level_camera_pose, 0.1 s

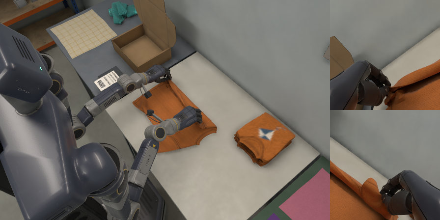R 45 993 604, 42 85 32, 68 -52 51, 0, tips 15 54 119, 22 61 126, 3 58 126, -12 51 122, -28 53 109. L -73 1009 843, 42 85 31, -68 52 -51, 0, tips 14 -50 120, 21 -58 126, 4 -56 125, -13 -50 121, -28 -51 109. Base. Camera 1046, -7 83 55, 100 8 0
R511748401542585532568448551000t500500500i500500500m500500500r500500500l500500500 L482752461542585531432552449000t500500500i500500500m500500500r500500500l500500500 B500500500

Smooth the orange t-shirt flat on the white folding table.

R510751400544584533567446551000t506526482i498472487m501486493 L481754460544583533433555450000t507469480i498527487m502513493
